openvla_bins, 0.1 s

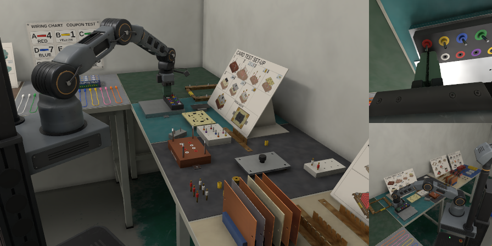R -88 -150 1588, 0 92 40, 30 38 -87, 2. Base. Camera 557, -1 -92 -40

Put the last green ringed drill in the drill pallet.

128 128 128 128 128 128 37 128 128 128
